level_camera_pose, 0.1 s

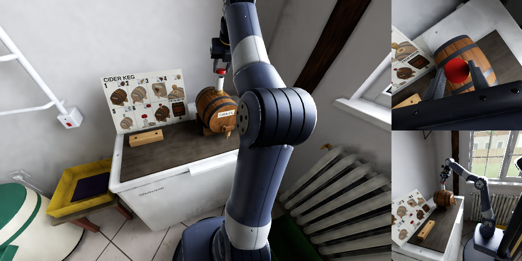R 109 178 592, -2 87 49, 100 0 4, 43. Base. Head -10 42. Camera 505, 0 67 74, 100 0 0
R527544398498587549600500504043 B500500500 E500500

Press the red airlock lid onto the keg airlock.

R527548398498587549600500504033
